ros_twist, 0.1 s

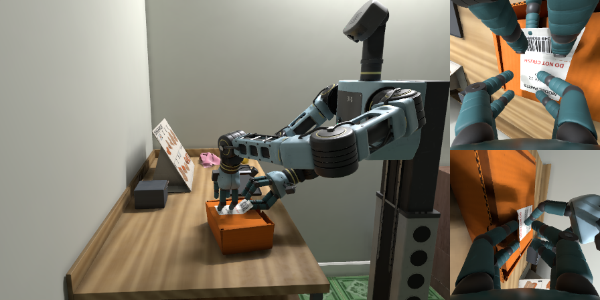R 437 74 104, 89 18 -42, 42 9 91, 19, tips 18 -18 132, 19 18 131, -19 18 131, -19 -17 131. L 518 68 100, 12 -40 -91, -18 89 -42, 36, tips 19 26 131, 19 -26 131, -19 -26 131, -19 26 131. Base. Camera 547 1083 490, -3 -98 -22, -100 3 -1

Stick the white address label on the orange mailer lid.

right_twist: {linear: {x: -0.020, y: 0.002, z: 0.001}, angular: {x: 0.00, y: 0.00, z: 0.00}}
right_gripper: {position: 0.019}
right_thumb: {thumb_x: 0.000, thumb_y: 0.000, thumb_z: 0.000}
right_index: {index_x: 0.000, index_y: 0.000, index_z: 0.000}
right_middle: {middle_x: 0.000, middle_y: 0.000, middle_z: 0.000}
right_ring: {ring_x: 0.000, ring_y: 0.000, ring_z: 0.000}
left_twist: {linear: {x: 0.000, y: 0.000, z: 0.000}, angular: {x: 0.00, y: 0.00, z: 0.00}}
left_gripper: {position: 0.047}
left_thumb: {thumb_x: 0.000, thumb_y: 0.000, thumb_z: 0.000}
left_index: {index_x: 0.000, index_y: 0.000, index_z: 0.000}
left_middle: {middle_x: 0.000, middle_y: 0.000, middle_z: 0.000}
left_ring: {ring_x: 0.000, ring_y: 0.000, ring_z: 0.000}
cmd_vel: {linear: {x: 0.000, y: 0.000}, angular: {z: 0.00}}
